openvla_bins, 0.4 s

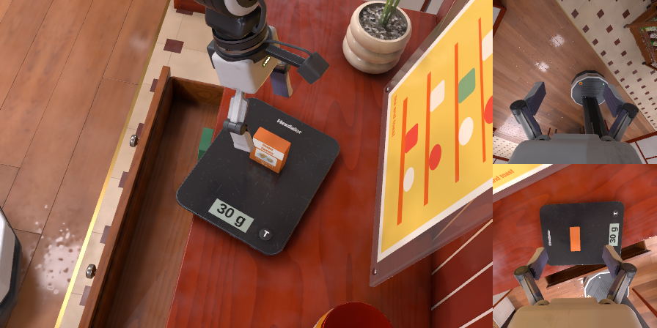R 25 -60 781, 21 62 75, -50 73 -47, 92. L -389 -671 1041, -9 49 87, 57 74 -36, 96. Camera 1658, 9 -49 -87

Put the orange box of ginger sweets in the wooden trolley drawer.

135 150 154 129 127 128 139 128 128 128 128 128 128 255
